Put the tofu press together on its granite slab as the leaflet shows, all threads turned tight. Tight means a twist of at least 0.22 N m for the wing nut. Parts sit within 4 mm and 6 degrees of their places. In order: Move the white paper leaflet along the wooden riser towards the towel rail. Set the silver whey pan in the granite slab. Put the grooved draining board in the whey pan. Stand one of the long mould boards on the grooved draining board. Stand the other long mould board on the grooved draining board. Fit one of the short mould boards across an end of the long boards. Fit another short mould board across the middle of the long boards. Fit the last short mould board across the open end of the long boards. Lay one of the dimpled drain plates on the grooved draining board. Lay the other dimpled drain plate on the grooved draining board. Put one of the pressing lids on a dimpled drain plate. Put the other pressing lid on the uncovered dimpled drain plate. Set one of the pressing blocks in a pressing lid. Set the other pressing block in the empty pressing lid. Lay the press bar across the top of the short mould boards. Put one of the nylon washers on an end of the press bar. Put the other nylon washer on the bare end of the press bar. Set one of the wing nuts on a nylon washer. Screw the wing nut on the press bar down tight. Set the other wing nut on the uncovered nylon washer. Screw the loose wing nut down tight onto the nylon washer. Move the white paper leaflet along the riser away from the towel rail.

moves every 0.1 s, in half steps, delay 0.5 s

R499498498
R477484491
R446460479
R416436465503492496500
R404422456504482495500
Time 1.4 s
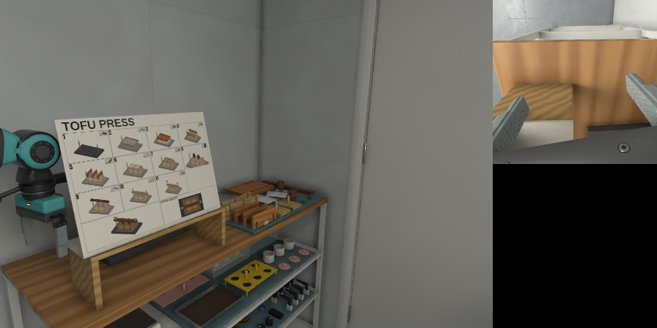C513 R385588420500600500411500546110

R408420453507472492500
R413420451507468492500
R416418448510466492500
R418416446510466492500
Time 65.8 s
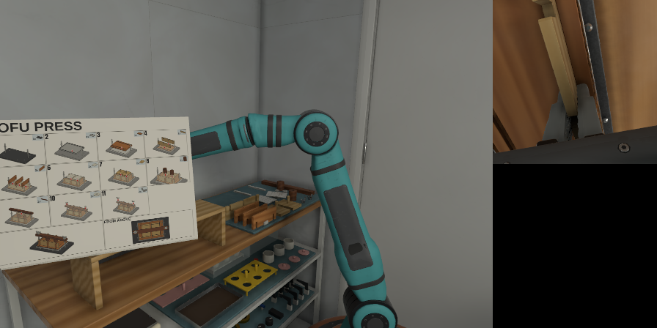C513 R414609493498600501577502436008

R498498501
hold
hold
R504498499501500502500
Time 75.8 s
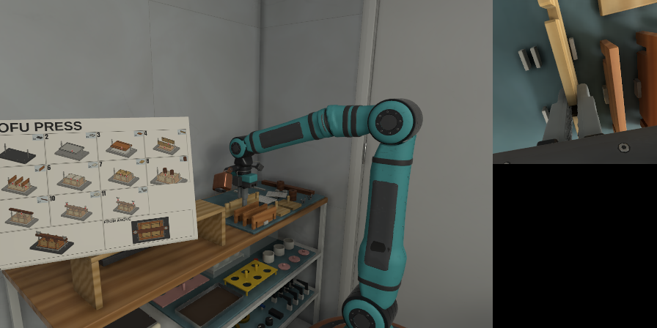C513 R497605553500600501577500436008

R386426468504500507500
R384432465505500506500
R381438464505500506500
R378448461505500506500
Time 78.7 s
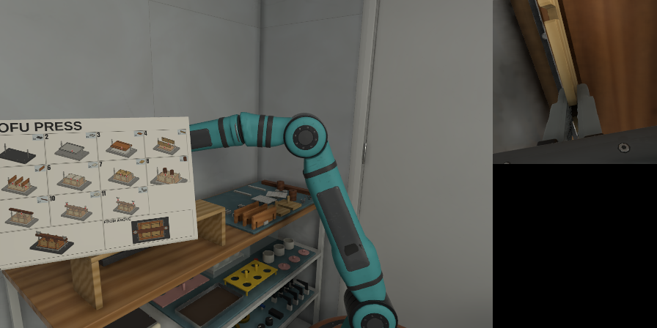C513 R398601507484598514575521437008

R504502499
hold
R504502499499500496500
R503500500492500491500
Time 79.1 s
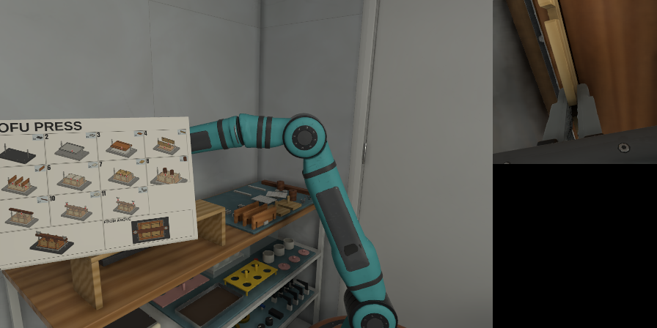C513 R398604507485598514575521437008

R501500502486500483500
R498500504483500480500
R498500504483500480500
R498498504487500485500
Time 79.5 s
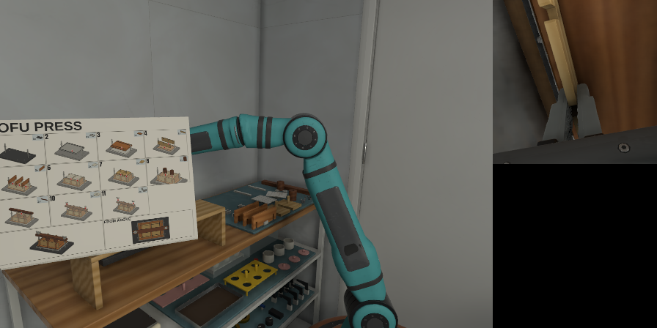C513 R399605507485598514575521437008

R500500503490500488500
hold
hold
hold
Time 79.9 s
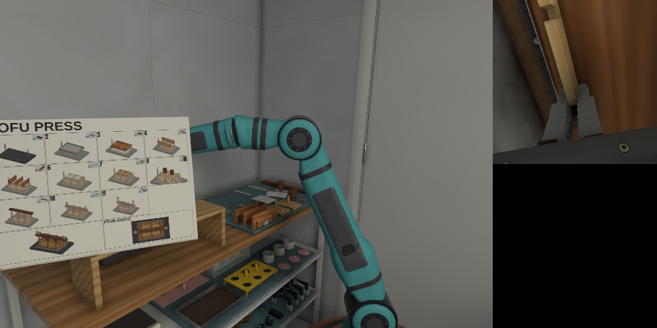C513 R398605507494600507576509436008

R503500500500500500512
hold
hold
hold
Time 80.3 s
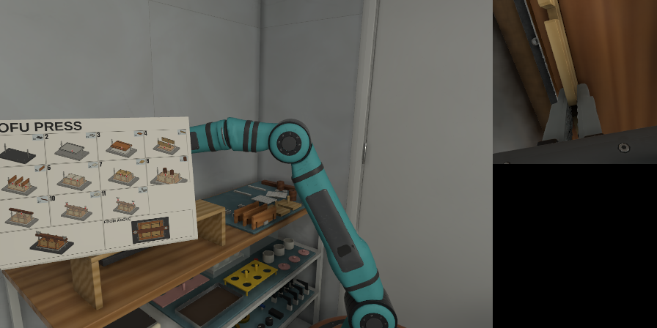C513 R398605508501600501577500436008

R502490499
R502462499
R503428500
R509394505
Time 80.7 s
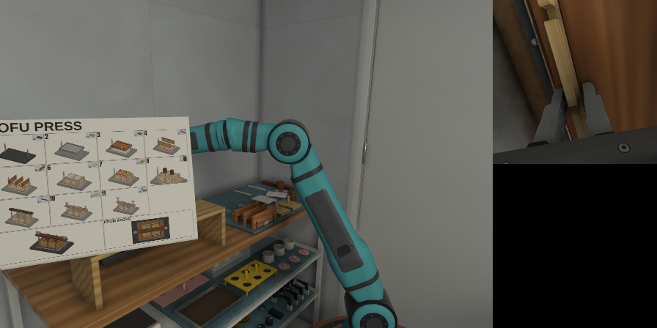C513 R398606508501600501577500436020

R519382513
R546392524
R578414534
R609442539
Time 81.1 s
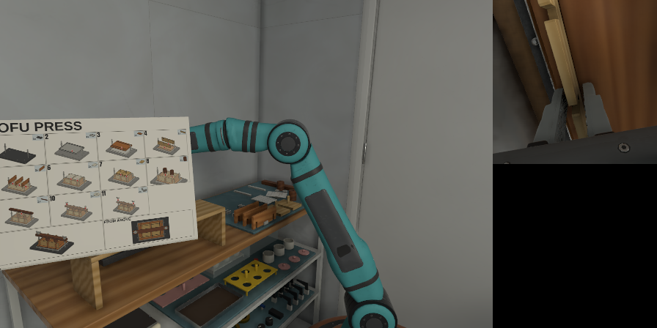C513 R398603508501600501577500436020

R623466541
R627488543
R627500542500500500503
R628510541
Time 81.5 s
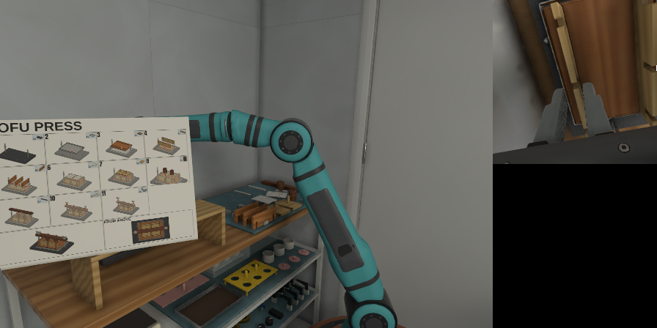C513 R400587509501600501577500436020

R629514538
R629520539
R627524537
R626528538
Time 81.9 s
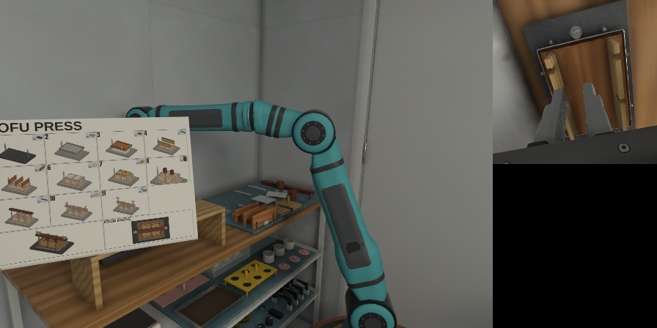C513 R421580517500600501577500436020

R626528538
R626530538
R627532537
R626534536
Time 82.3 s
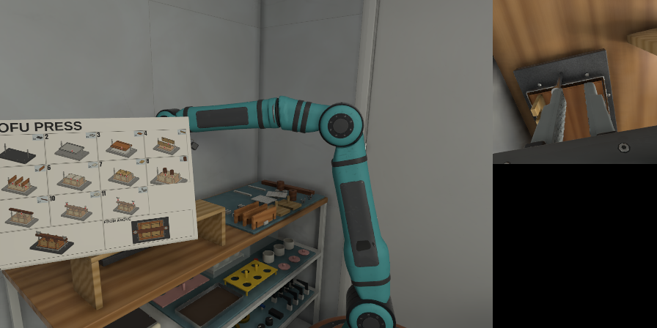C513 R443583524500600500577500436023

R625536534
R623536535
R623536535500502500500
R622538537
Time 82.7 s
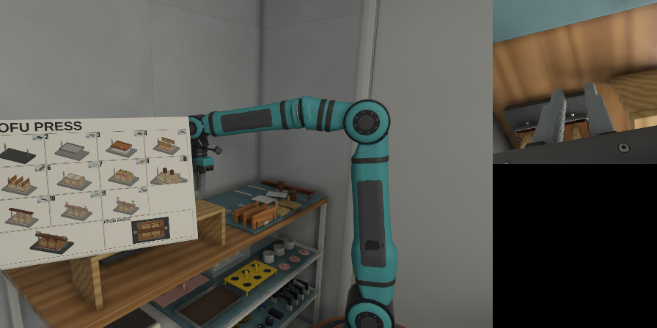C513 R464589530500600500577500436023

R615538534
R580526524
R543512511
hold
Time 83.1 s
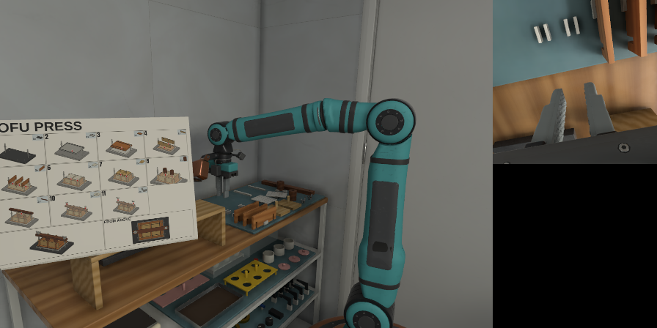C513 R485595537500600500577500436023

hold
hold
R500516497
R500534497
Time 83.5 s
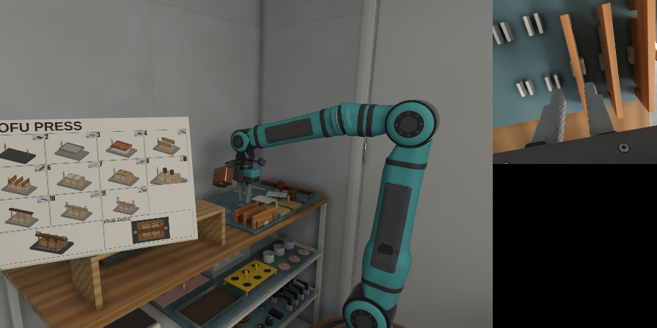C513 R502601542500600500576500435023

R500546497
R500540500
R502528499
R502518499
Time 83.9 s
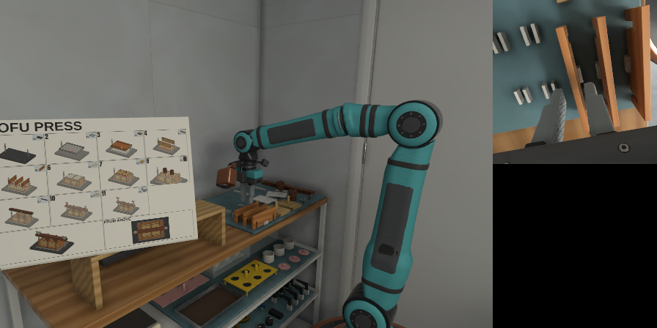C513 R503601542500600500576500435023

R502508499
hold
hold
R502498499500500500477
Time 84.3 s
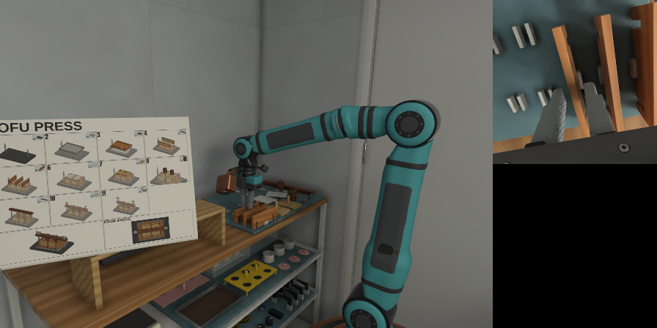C513 R502608542500600500576500435023

hold
hold
hold
hold
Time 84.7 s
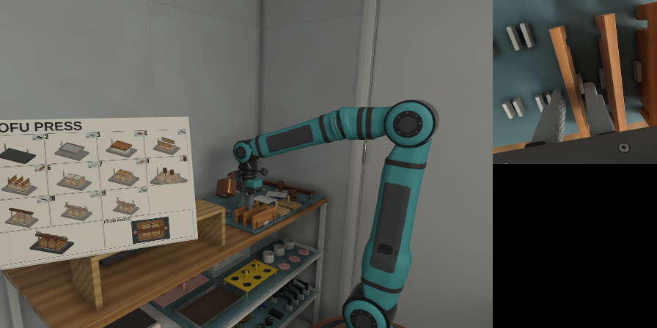C513 R502610542500600500576500435023

hold
R502474499
R499450498500498500500
R479418491500488500500
R456402482500478500500
R430396472500466500500
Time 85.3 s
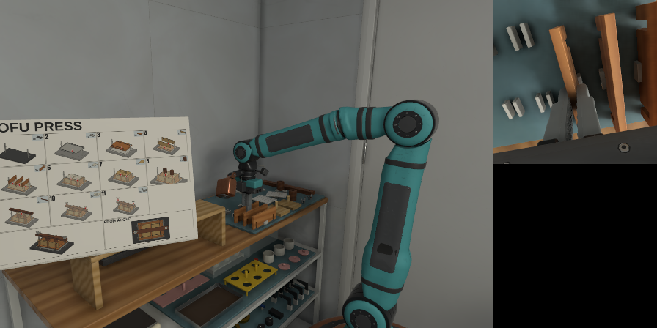C513 R502610542500600500576500435007

R415400467500460500500
R406410462500456500500
R401418459500456500500
R396430454498454501500
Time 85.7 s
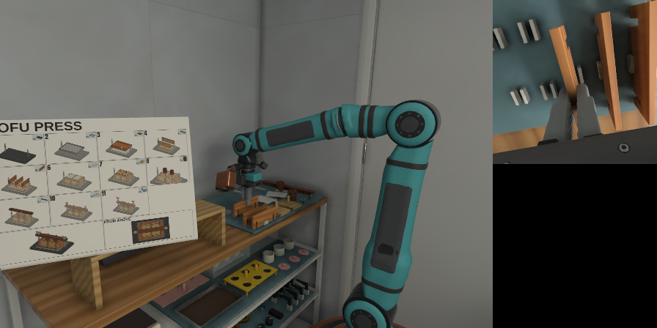C513 R500600541500600500580500440007

R390438452498454501500
R386450447498454501500
R383460445500456500500
R384472442500454502500
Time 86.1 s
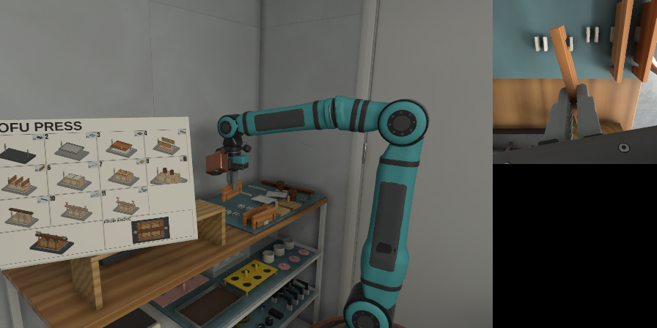C513 R484584535501600501592500461007

R383480439500454502500
R383490438500454502500
R384498436500456500500
R386506434500456500500
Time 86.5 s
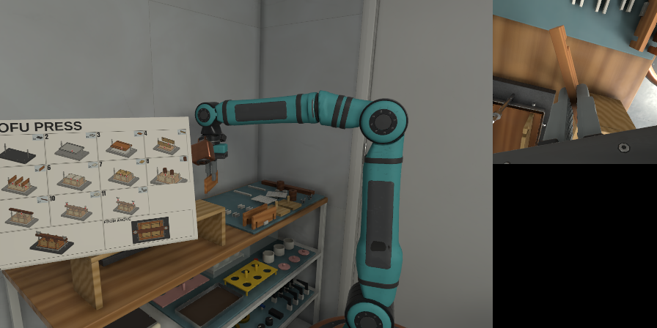C513 R465575526501600500599499487007

R388512432498454500500
R390518431498454502500
R390522432499454502500
R391528430499456502500
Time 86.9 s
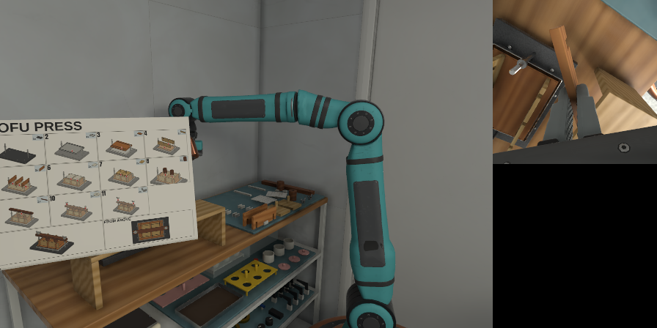C513 R445573516500600501599500514007

R393532430500456500500
R395538428500454500500
R398542430500454500500
R404546428499456502500
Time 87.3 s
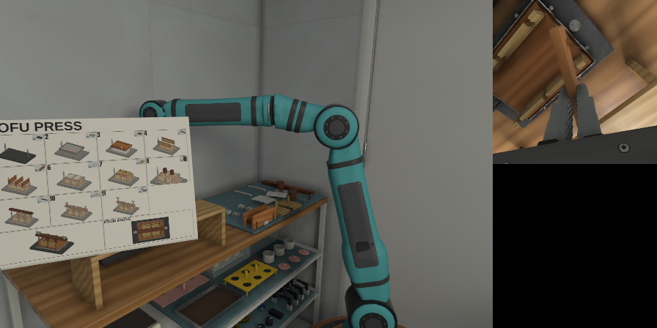C513 R425576505500600500592500540007

R413546435499460502500
R441532454499472501500
hold
hold
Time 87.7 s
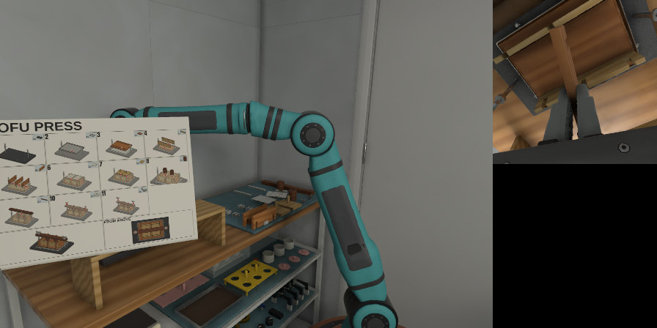C513 R407582493501600501578499563007

hold
R503498500
hold
hold
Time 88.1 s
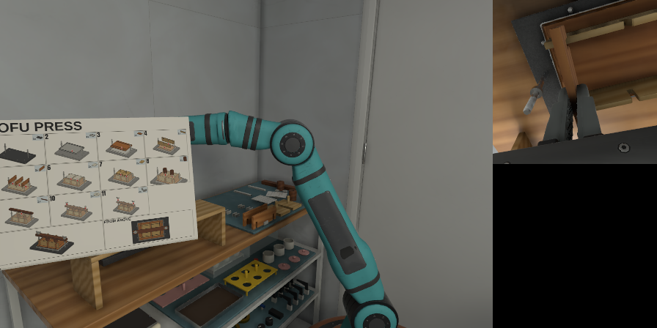C513 R395589484500600500565500576007

R503506500
R504514502500498500500
R504524502
R503528500
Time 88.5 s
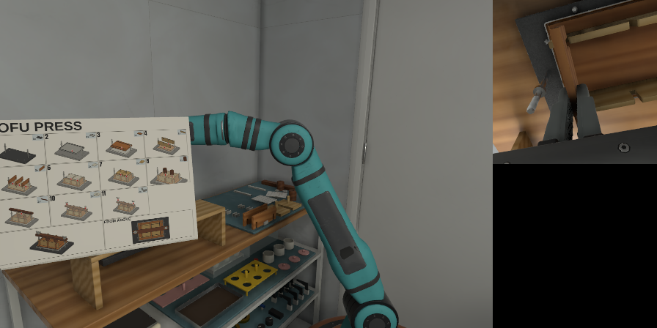C513 R395589484500600500565500576007

R503528500
R503524500
R503518500
R504514499
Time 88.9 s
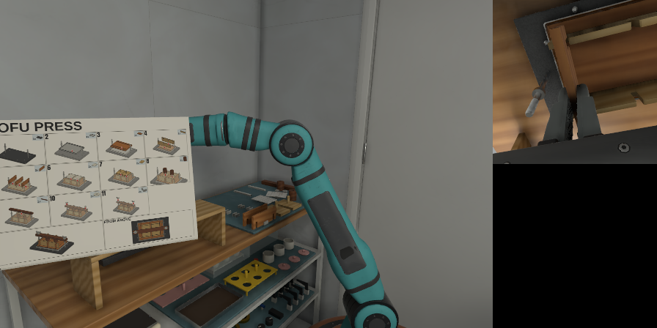C513 R395591484500600500564500577007

R503514497
R502516499
R503520500
R503524500
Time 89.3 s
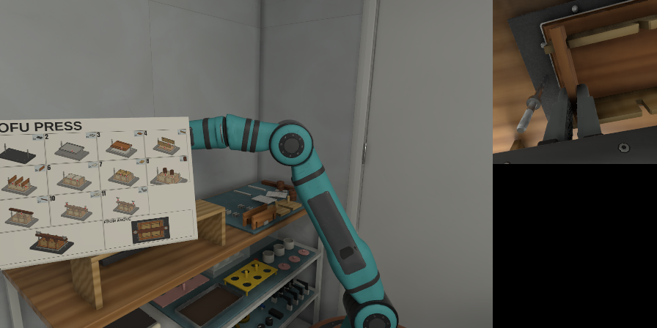C513 R395596484500600500564500577007

R503522500
R503518500
hold
R503502500
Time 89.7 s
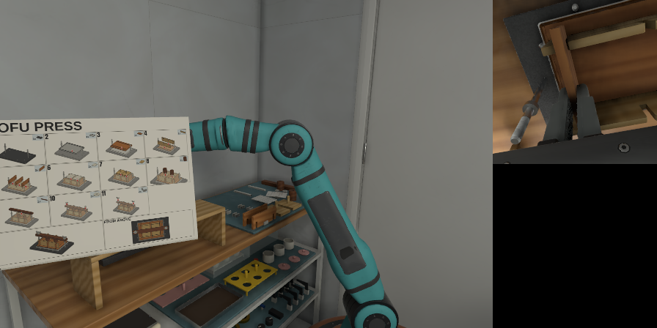C513 R395599484500600500564500577007

hold
hold
R503496500
hold
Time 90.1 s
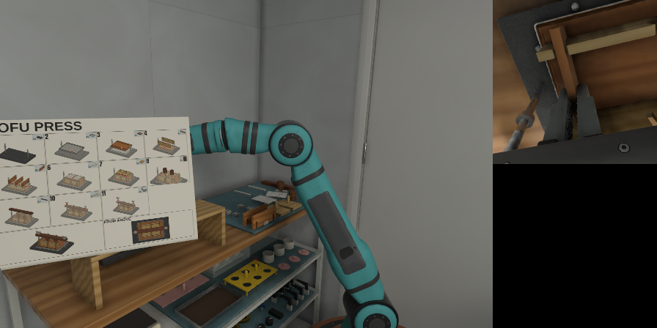C513 R395603484500600500564500577007

hold
hold
R503496500500500500513
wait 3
R502486499
R503456500
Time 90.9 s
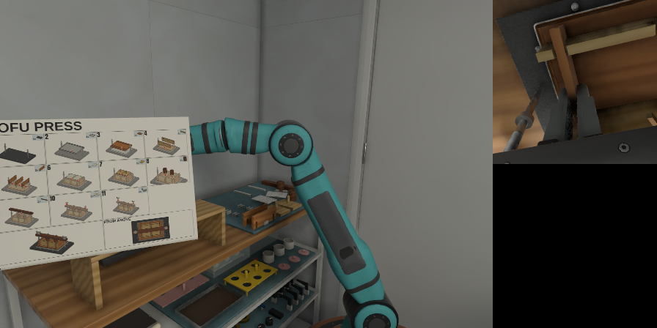C513 R395603484500600500564500577019

R507422505500504500500
R518394516500514500500
R539392530500524500500
R568410547500534500500
R593434561500542500500
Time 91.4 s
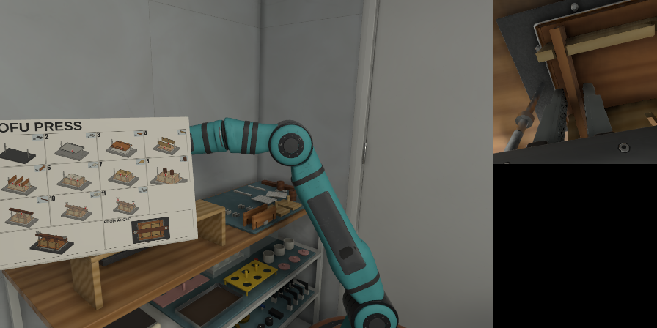C513 R395602484500600500564500577020

R610462567500546500500
R616480567500546500500
R619496564500546500500
R620504561502546501500
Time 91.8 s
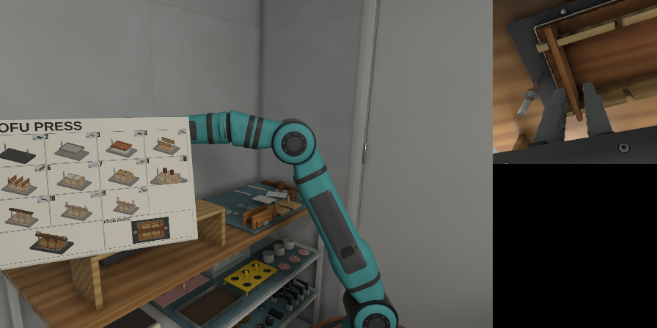C513 R400584488501600500572500569020

R623510559500546500500
R624514556500544500503
R625518555500544500500
R624520554500546500500
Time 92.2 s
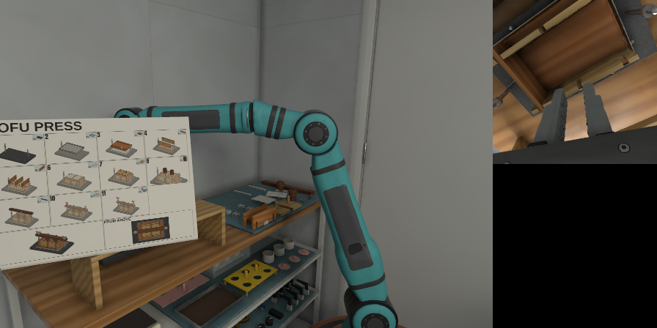C513 R418580499500600500588500547020

R624522551502546500500
R626524550500546500500
R626526549502544500500
R627528546500546498500
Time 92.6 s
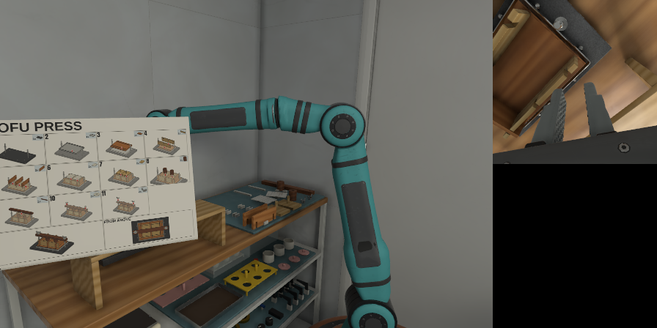C513 R439583509500600499598500522023

R624528544500546498500
R624528544500546498500
R626530544500546500500
R626530542502544500500
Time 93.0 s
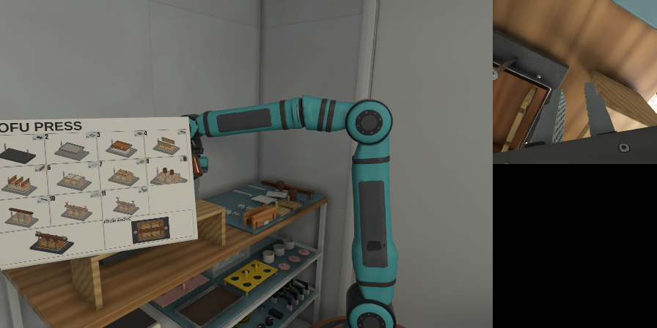C513 R460587518499600500600501495023

R627532540502544499500
R625532537502544499500
R625534537500546500500
R609530530500540500500
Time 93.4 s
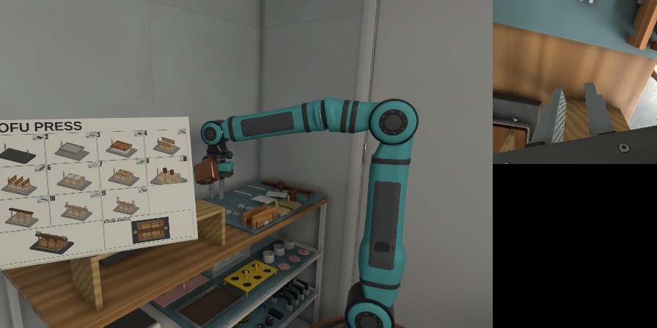C513 R480593526500600499595500468023

R573520519502526499500
hold
R507502502502502499500
R500498500
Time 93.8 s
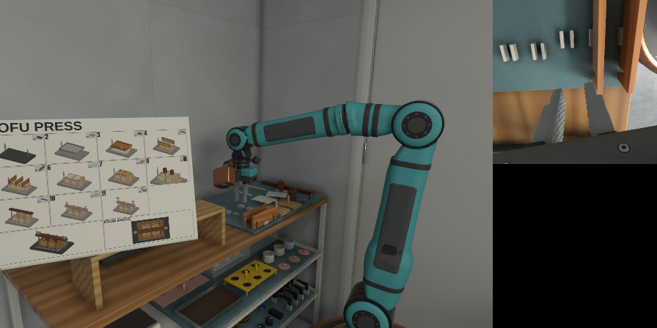C513 R502599533500600500583500445023

hold
R502504499
R500522497
R500538497
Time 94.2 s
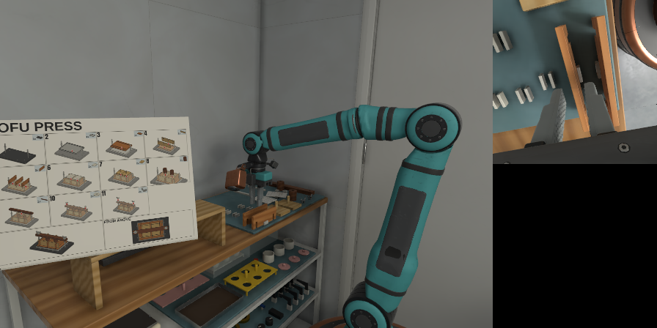C513 R511601535500600500576500435023

R499542498
R502534499
R502524499
R502514499
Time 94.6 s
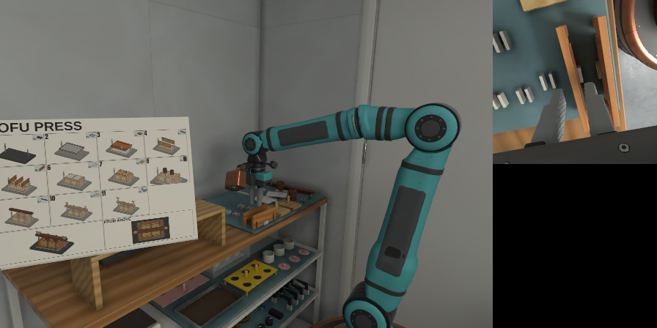C513 R511603535500600500576500435023

R502508499
hold
hold
R502498499500500500477
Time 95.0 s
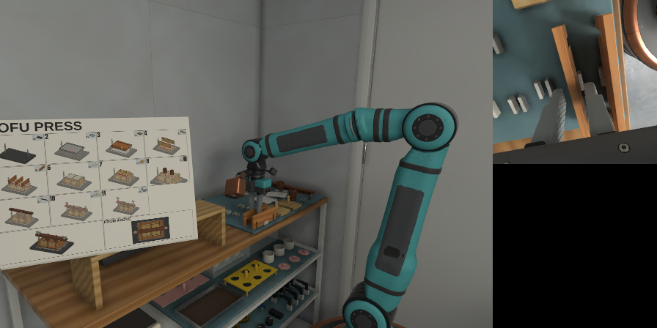C513 R510609535500600500576500436023

hold
hold
hold
hold
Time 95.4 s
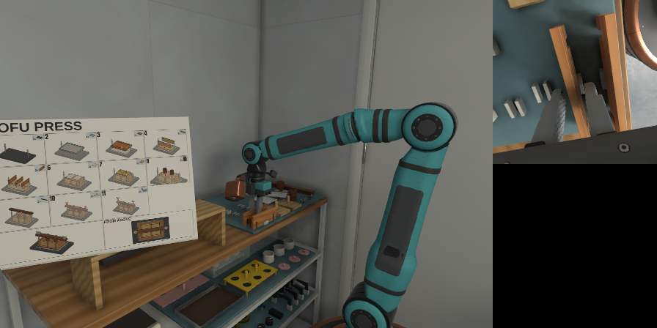C513 R510610535500600500576500436023

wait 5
R502474499
R497448497500498500500
R479418491500486500500
R456402482500470500500
R431398476500458500500
R414402471500452500500
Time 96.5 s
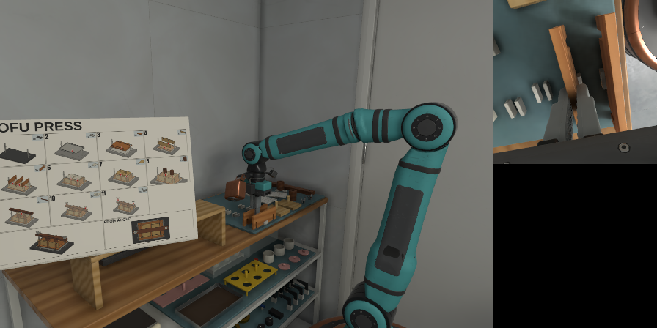C513 R510610535500600500576500436007

R404410469500452500500
R398418467500452500500
R394426464500452500500
R391432464500450500500
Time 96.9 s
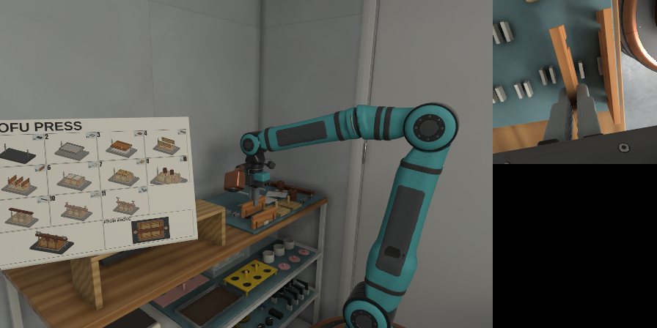C513 R506597533500600500583500444007

R385442463498450501500
R381450462498450500500
R378462460498452500500
R377474457500452500500
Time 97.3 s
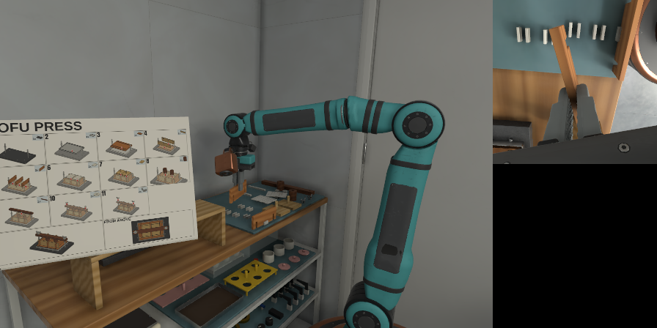C513 R490582528500600501595500469007

R377488456500452502500
R375500455500452502500
R377512456500452502500
R379520455500452500500
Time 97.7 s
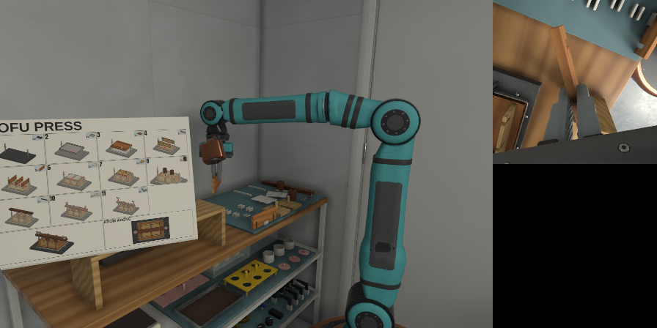C513 R470573522500600500600500498007

R382530455500450500500
R383538454500450500500
R386546456499452502500
R389552457499452502500
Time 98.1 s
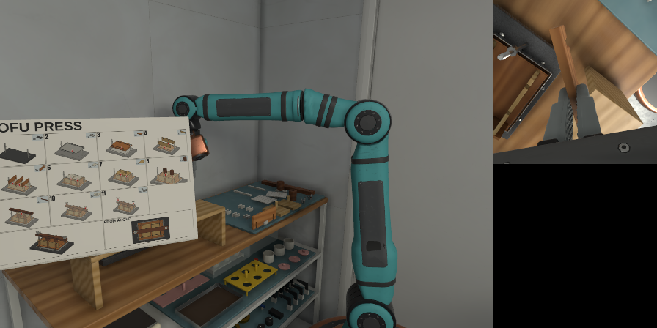C513 R449571515500600500597500526007

R397558457499454502500
R408560461500456500500
R438544473500470500500
R470522487
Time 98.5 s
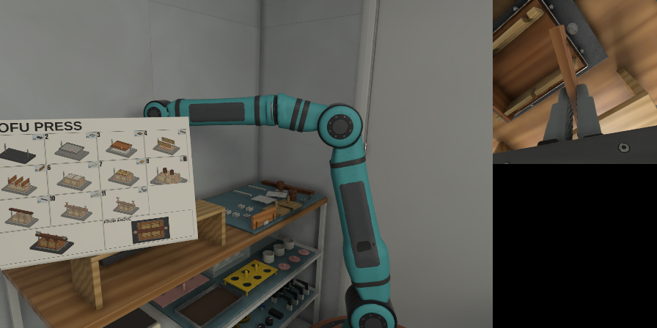C513 R428577507501600501585499553007

R495502497500496503500
hold
hold
R503506500
